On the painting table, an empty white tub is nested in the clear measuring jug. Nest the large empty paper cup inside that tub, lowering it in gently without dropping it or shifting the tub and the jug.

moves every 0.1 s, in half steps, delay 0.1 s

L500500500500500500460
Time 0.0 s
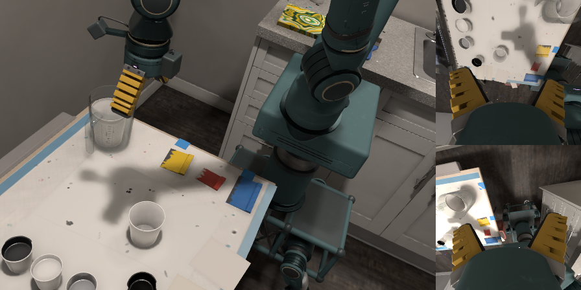C542 R489611512500600500539500592087e567539534 L491611393500600500539500592087e565527412

L503514495500500500460
L510536488500500500460
L516566479500500500460
L519586472500500500460
L525602469500500500460
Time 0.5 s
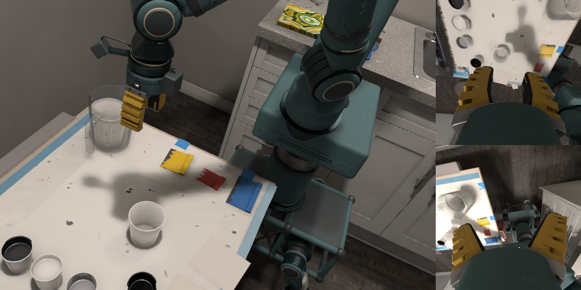C542 R489611512500600500539500592087e567539534 L493621390500600500539500592049e563528411

L525606469500500500460
L523604469500500500460
L523606469
L520604474
L516600479
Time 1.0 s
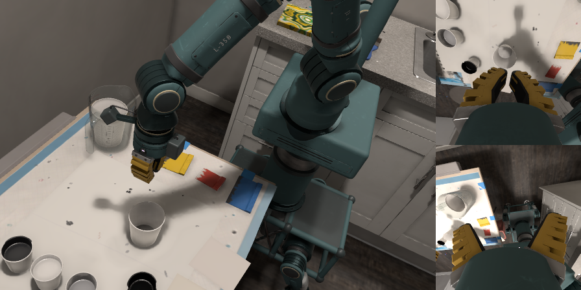C542 R489611512500600500539500592087e568539534 L499649382501600500539499592000e551536406

L512586486
L507562493
L504536497
L502514500
L500502500
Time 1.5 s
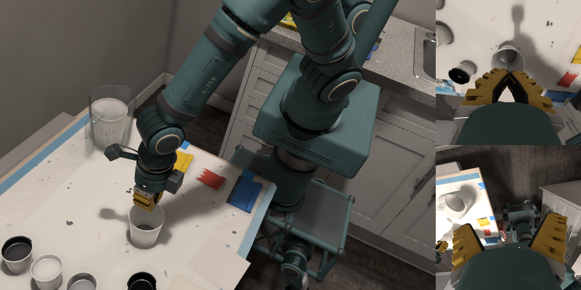C542 R489611512500600500539500592087e568539534 L501666379500600500539500592000e541546401

hold
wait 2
L502516500
L502534498
L502546498
L500544498
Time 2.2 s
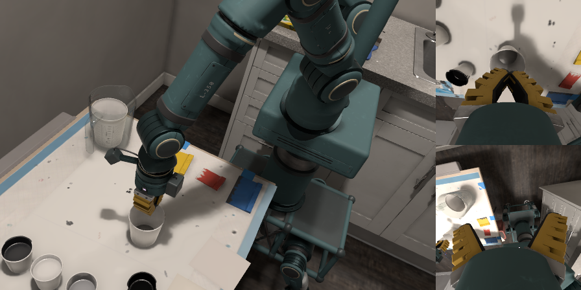C542 R489611513500600500539500592087e567539534 L501669379500600500539500592000e539548400

L500536500
L500530500
L500522500
L500514500500500500514
hold
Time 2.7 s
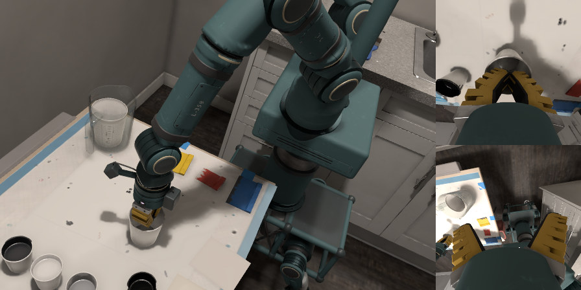C542 R489611512500600500539500592087e567539534 L502679379500600500539500592000e535554397

hold
hold
hold
hold
hold
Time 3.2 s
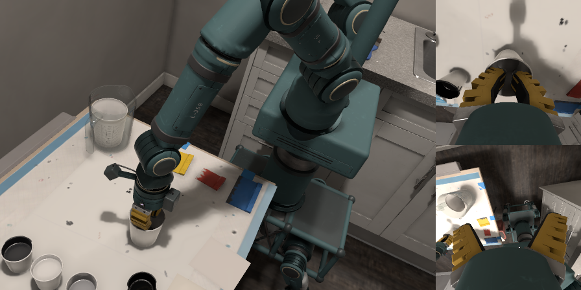C542 R489611512500600500539500592087e567539534 L502679379500600500539500592012e534555397

hold
L500480500
L500458500
L498430502
L497410507
L493400516
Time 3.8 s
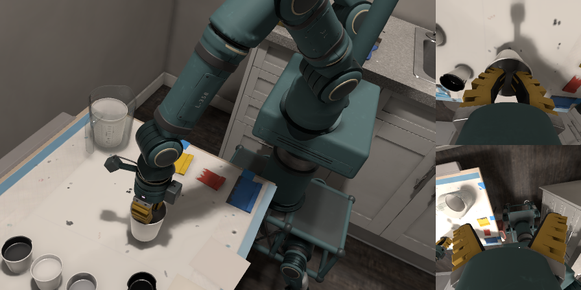C542 R489611512500600500539500592087e567539534 L501671379500600500539500592012e539549399

L488398525500500500500
L481402540
L474414556
L466434571
L460448582
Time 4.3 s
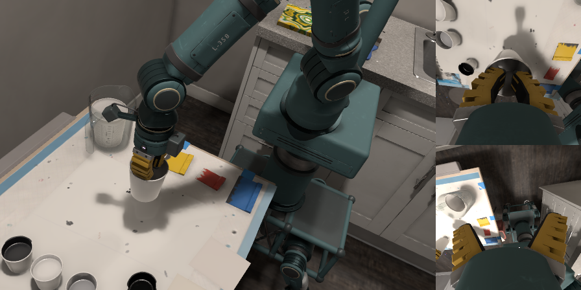C542 R489611512500600500539500592087e567539534 L498646387500600500539500592012e552535408

L456466591
L454480594
L453492598
L453500598
L453504600
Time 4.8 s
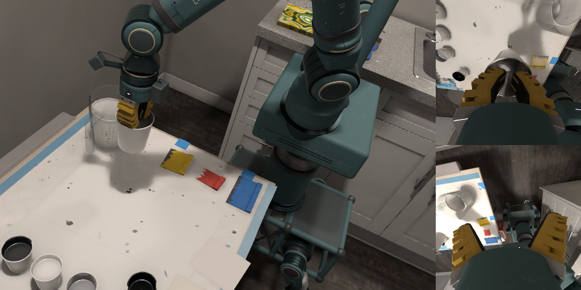C542 R489611512500600500539500592087e567539534 L486637411500600500539500592012e550533414

L454506596
L454506596
L453504598
L456504591
L462504580
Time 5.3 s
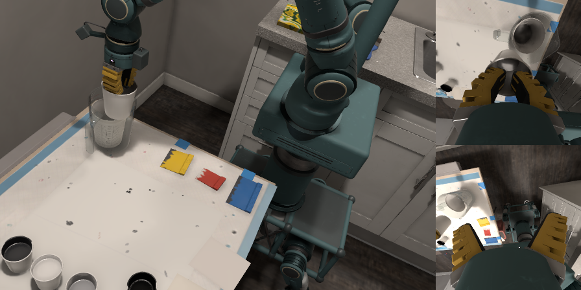C542 R489611512500600500539500592087e568539534 L474638437500600500539500592012e539537423

L471504562
L479502542
L489500520
L497500509
hold
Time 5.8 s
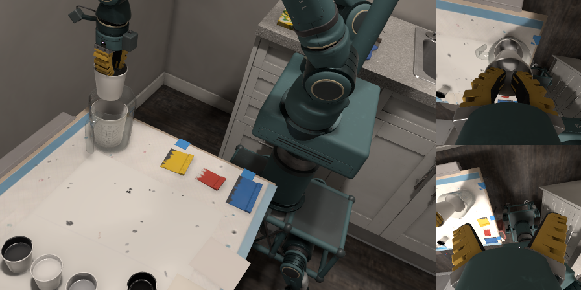C542 R489611512500600500539500592087e568539534 L467639452500600500539500592012e532541430

hold
L502504498
L502522498
L504546497
L502570498
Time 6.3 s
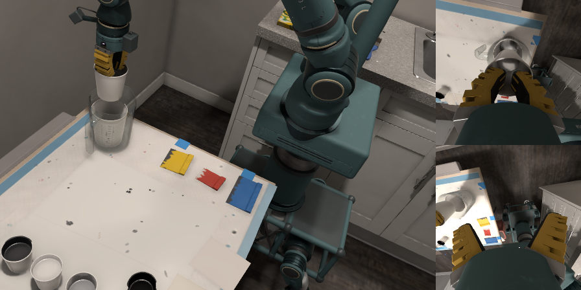C542 R489611512500600500539500592087e567539534 L467641452500600500539500592012e531541430

L502586500
L500586500
L500578500
L500568500
L500560500
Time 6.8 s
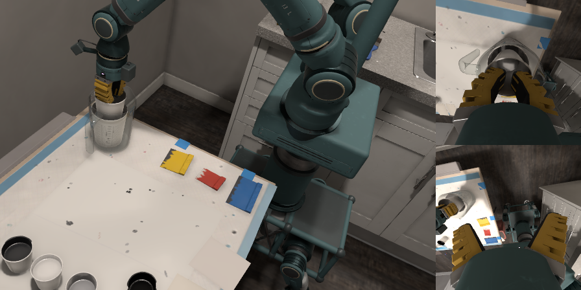C542 R489611512500600500539500592087e568539534 L467661451500600500539500592012e522550433

L500552500
L500546500
L500536500
L500528500
L500520500
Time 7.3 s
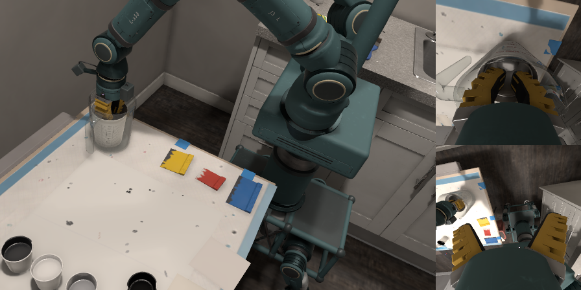C542 R489611512500600500539500592087e567539534 L467674451500600500539500592012e515558435

L500518498500500500493
L500514498498500500493
L500510498498500500493
hold
hold
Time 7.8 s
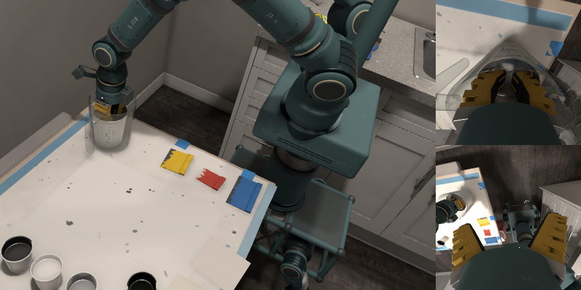C542 R489611512500600500539500592087e567539534 L467677452500600501539499592012e514560435

L500510498498500500494
L500506500498500500500
hold
hold
hold
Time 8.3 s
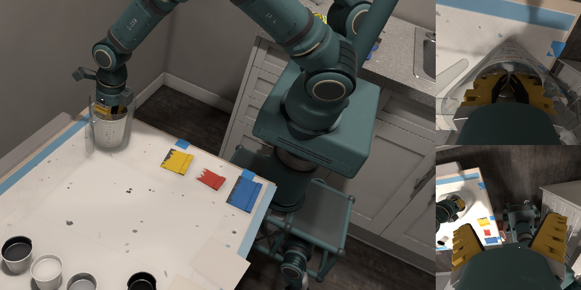C542 R489611512500600500539500592087e567539534 L467678451500600500539500592001e514560435

hold
hold
L500480500
L500458500e518474487
L500430500e531458482
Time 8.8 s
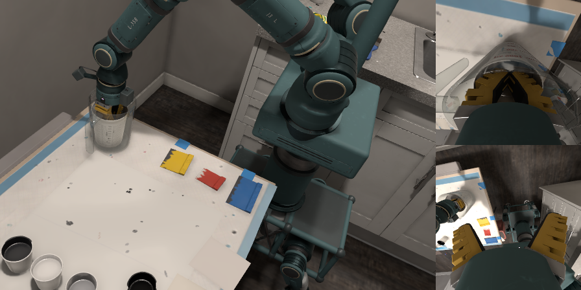C542 R489611512500600500539500592087e567539534 L467676451500600500539500592000e515559435

L500412498
L500394500
L502392500500500500540
L500388500500500500540
L500392500500500498540
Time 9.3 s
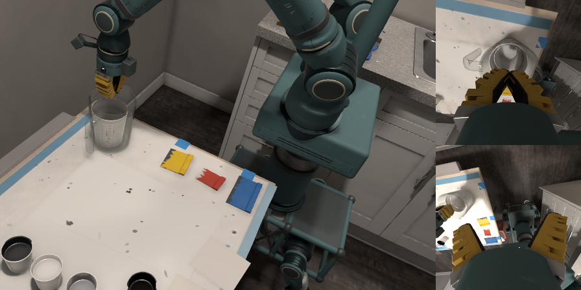C542 R489611513500600500539500592087e567539534 L467653451499600500539500592000e526546431

L500414500500500498540
L500438500500500500540
L500468500500500500540
L500488500500500498540
L498500500500500498531
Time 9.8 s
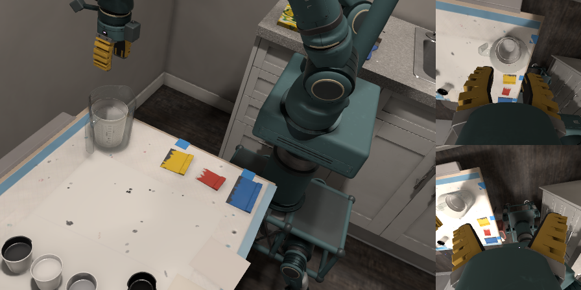C542 R489611512500600500539500592087e567539534 L467632451500600500539500592056e535538429

hold
hold
hold
hold
hold
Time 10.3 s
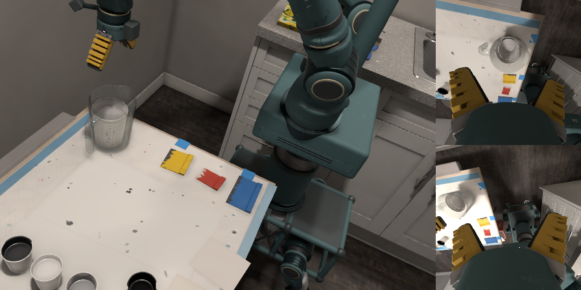C542 R489611512500600500539500592087e567539534 L467632451500600500539500592087e535538429

hold
hold
hold
hold
hold
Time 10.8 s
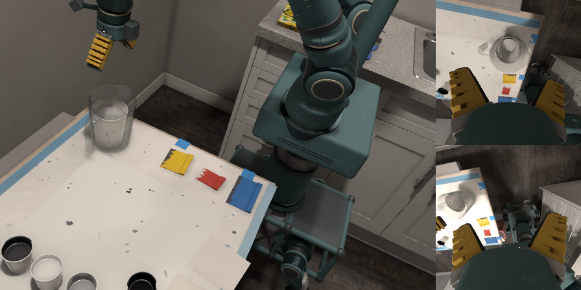C542 R489611512500600500539500592087e567539534 L467632451500600500539500592087e535538429

done
